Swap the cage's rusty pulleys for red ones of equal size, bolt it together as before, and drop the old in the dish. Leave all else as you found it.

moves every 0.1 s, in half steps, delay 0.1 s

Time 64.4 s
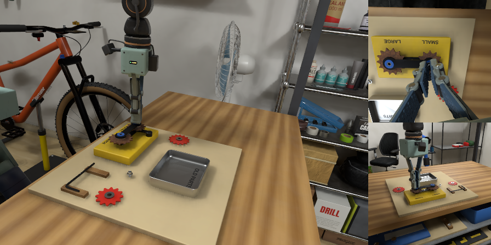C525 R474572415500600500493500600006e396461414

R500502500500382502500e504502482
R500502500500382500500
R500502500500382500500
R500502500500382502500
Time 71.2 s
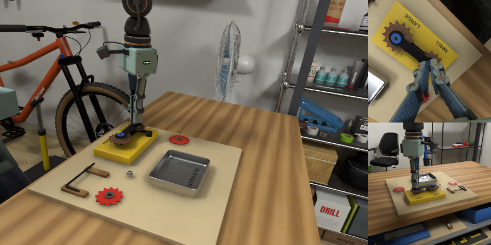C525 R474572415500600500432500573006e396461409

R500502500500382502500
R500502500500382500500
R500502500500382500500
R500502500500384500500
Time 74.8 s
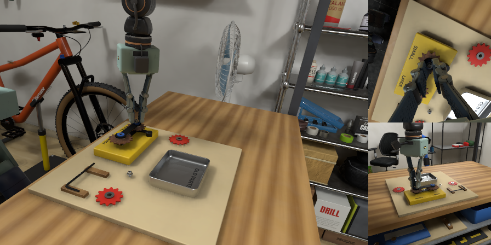C525 R474572415499600501597500524013e396462421

R498500500498618500500
R498502500498618500500
R500500500500618500500
R500500500500618500500
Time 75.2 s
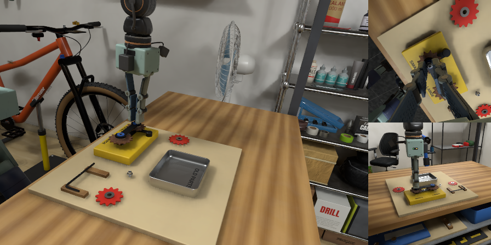C525 R474572415500600500579500439013e397463427

R500502500500612500500
R500502500500592500500
R500502500500566500487
R500500500500536500500
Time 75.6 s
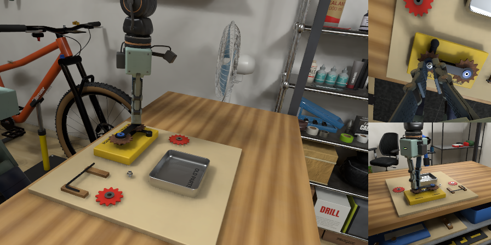C525 R474572415500600500515501401013e397465433

R500500500500508500500
R500502500500478500500
R500502500498448500500
R500502500498416500500
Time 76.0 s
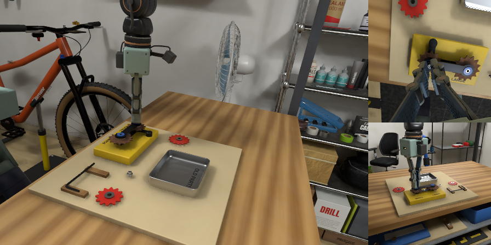C525 R474572415500600500517500401006e397465434

R500502500500394500500
R500502500502384500500
R500502500502384500500
R500502500500380500500
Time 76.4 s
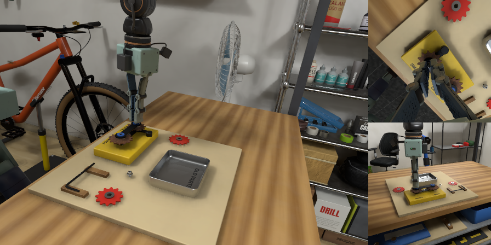C525 R474572415500600500583500444006e397463428

R500502500500382500500
R500502500500384500500
R500502500500382502500
R500502500500382502500
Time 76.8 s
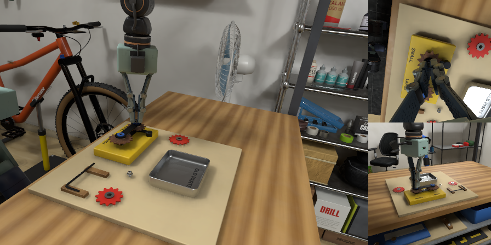C525 R474572415500600500592500540006e396462420

R500502500500382500500
R500502500500382500500
R500502500500384502500
R500502500500384502500
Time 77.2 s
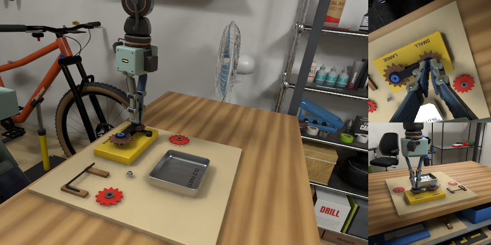C525 R474572415500600500526500597006e396462415

R500502500500382500500
R500502500500382500500
R500502500500382500500
R500502500500384500500
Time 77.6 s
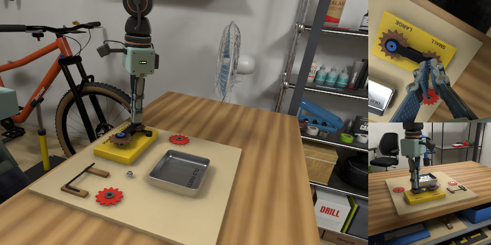C525 R474572415500600500441500580006e396462409

R500502500500382500500e502502482
R500502500500382500500
R500502500500384500500
R500502500500382500500
